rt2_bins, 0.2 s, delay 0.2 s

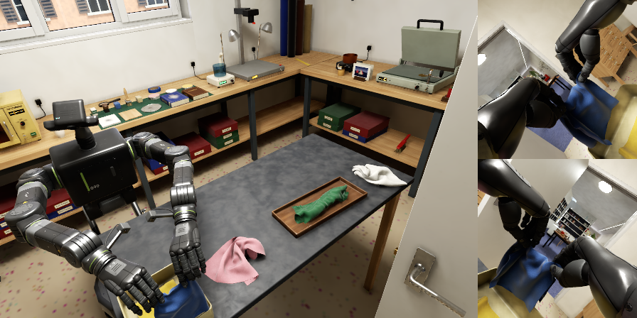R 835 -31 188, 54 25 -81, 73 34 59, 0, tips 20 48 121, 20 61 128, 5 47 122, -12 52 120, -27 50 109. L 835 60 188, 56 -14 -82, -67 50 -55, 0, tips 23 -49 121, 23 -60 127, 4 -44 121, -12 -46 119, -28 -49 109. Base. Camera 1297 -55 823, -71 46 -54, 58 81 -8

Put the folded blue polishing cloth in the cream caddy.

0 128 128 125 128 128 128 255 128 128 128 128 128 128 128 128 128 128 128 128 128 128 128 128 128 125 128 128 128 255 128 128 128 128 128 128 128 128 128 128 128 128 128 128 128 128 128 128
